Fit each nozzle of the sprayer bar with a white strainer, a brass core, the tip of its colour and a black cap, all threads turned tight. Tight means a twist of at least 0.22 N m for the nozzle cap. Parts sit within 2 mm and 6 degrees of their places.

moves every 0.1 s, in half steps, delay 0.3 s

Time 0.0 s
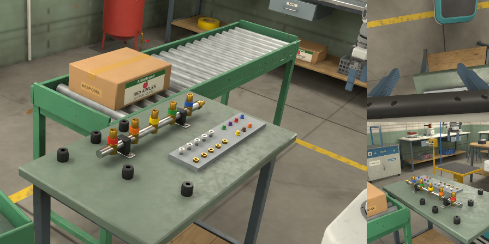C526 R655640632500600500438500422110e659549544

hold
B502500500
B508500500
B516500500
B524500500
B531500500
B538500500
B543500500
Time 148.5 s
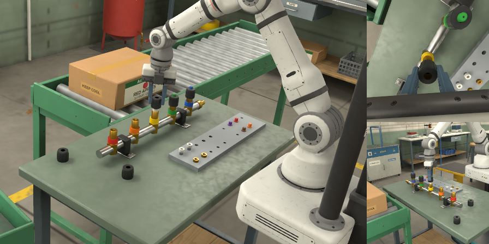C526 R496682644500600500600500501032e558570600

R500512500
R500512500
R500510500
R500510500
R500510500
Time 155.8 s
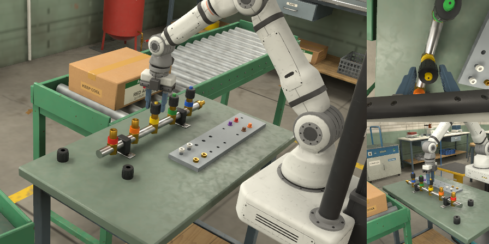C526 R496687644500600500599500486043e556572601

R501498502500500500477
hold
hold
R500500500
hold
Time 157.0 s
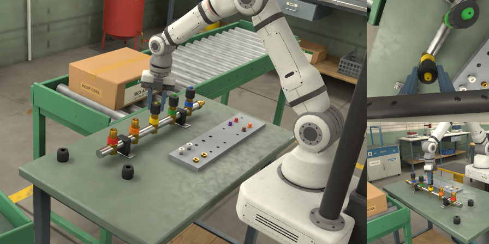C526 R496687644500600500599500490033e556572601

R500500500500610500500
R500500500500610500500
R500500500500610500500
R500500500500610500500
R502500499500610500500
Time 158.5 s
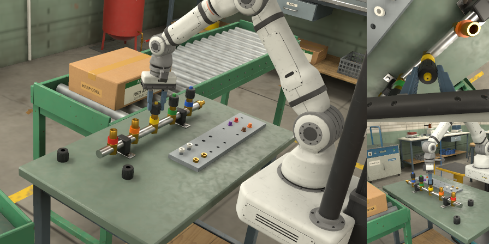C526 R496688644500600500400500493033e556572601

R499500496500610500500
R497500497500610500500
R497500497500610500500
R497500497500612500500
R497500497500608500500
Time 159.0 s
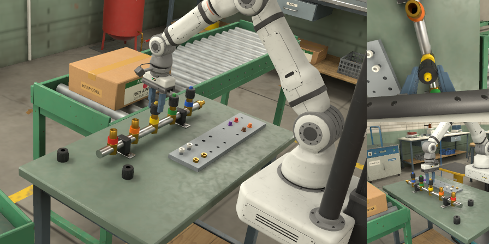C526 R496688644500600500441500581033e556572601

R499500498500592500500
R499500498500570500510
R499500498500540500500
hold
R499500498500502500500
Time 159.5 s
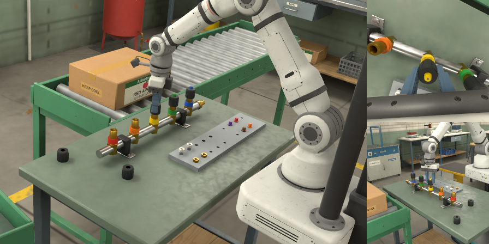C526 R496688644500600500525500597033e556572601

R500500500500496500500
R500500500500468500500
R500500500500436500500
R500500500500412500500
R500498500500398500500
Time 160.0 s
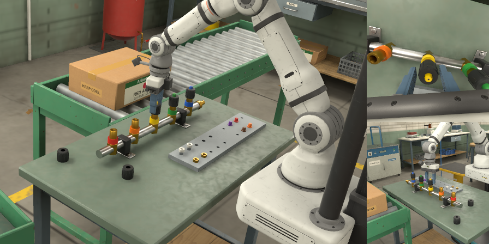C526 R496688644500600500522500597043e556572601

R500498500500392500500
R500500500500390500500
R502500499500390500500
R502500499499390498500
R500498500499390498500
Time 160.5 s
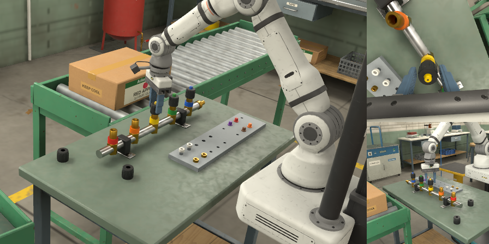C526 R496688644500600501436499577043e556572601

R500500500500390500500
R500500500500390500500
R500500500500390500500
R500500500500390500500
R500500500500390500500
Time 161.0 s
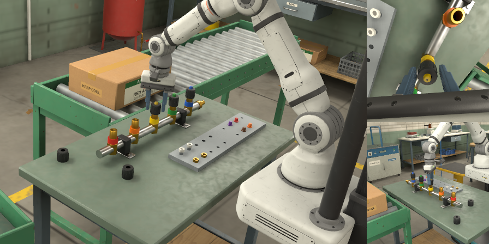C526 R496688644500600500401500486043e556572601

R500498500500390500500
R500498500500390500500
R500500500500390500500
R502500499499390498500
R502500499499390498500
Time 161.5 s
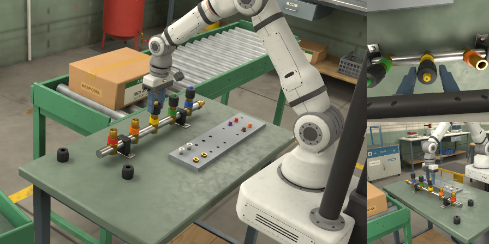C526 R496688644500600500460500408043e556572601

R500500500500390500500
R500500500501390502500
R500498500500390500500
R500498500500390500500
R500500500500394500500
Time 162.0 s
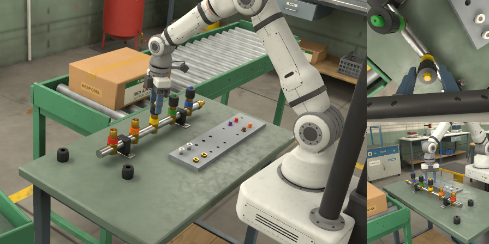C526 R496688644500600500557500418043e556572601

R500500500500408500500
R500500500500428500500
R500500500500460500500
R503500500500486500500
hold
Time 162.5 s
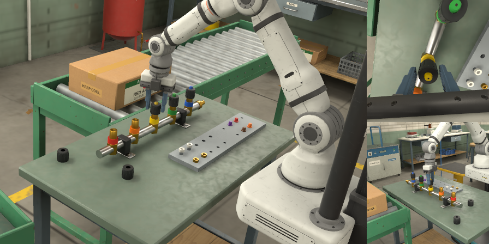C526 R496688644500600500600500492043e556572601

R500498500500500500477
hold
hold
hold
R500500500
hold
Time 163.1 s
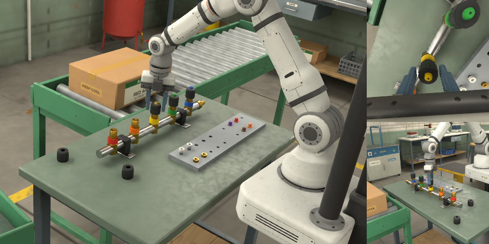C526 R496688644500600500600500499038e556572601

hold
hold
R500500500500532500500
R500500500500566500500
R500500500500590500500
R500500500500604500500
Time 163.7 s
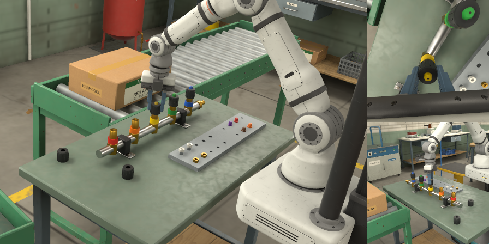C526 R496688644500600500599500490032e556572601

R500500500500610500500
R500500500500610500500
R500500500500610500500
R500500500500610500500
R502500499500610500500
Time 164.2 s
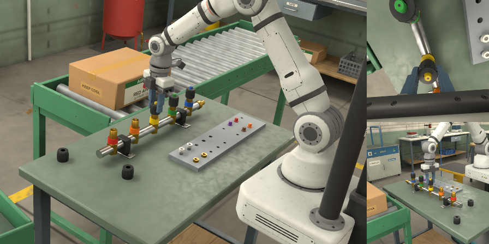C526 R496688644500600500551500414032e556572601

R502500499500610500500
R502500499502610499500
R502500499502610499500
R500500497500610500500
R500500497500610500500
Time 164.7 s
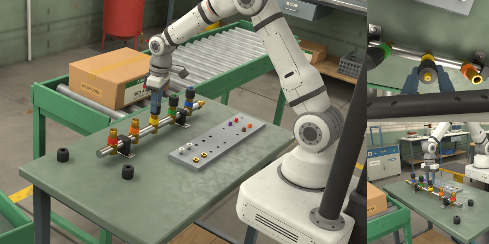C526 R496688644500600500454500411032e556572601

R500500497502610499500
R500500497500610500500
R500500497500610500500
R500500497499610498500
R499500496499610498500
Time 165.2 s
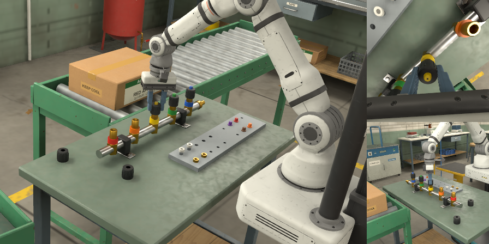C526 R496688644499600500400499493032e556572601

R499500496499610498500
R497500497499610498500
R497500497499610498500
R497500497499610498500
R497500497500608500500
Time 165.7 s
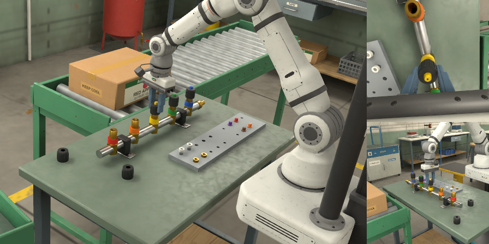C526 R496688644500600500442499581032e556572601

R497500497500592500500
R499500498500570500511
R499500498500540500500
hold
hold
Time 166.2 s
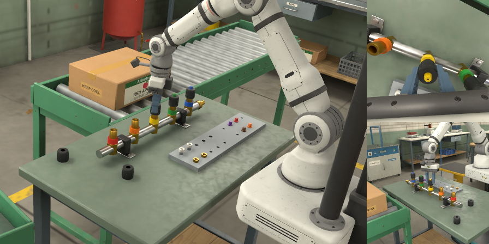C526 R497688644500600501525499597032e556572601

R500500500500494500500
R500500500500468500500
R500500500500438500500
R500500500499412498500
R500498500499398498500
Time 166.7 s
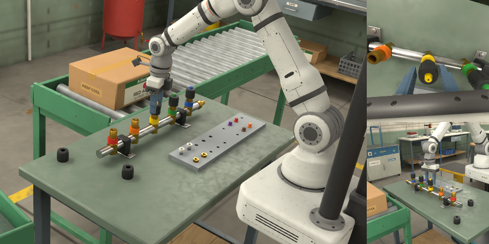C526 R496688644500600501522499598043e556572601

R500500500500392500500
R500500500498390501500
R502500499498390501500
R500500500500390500500
R500498500500390500500
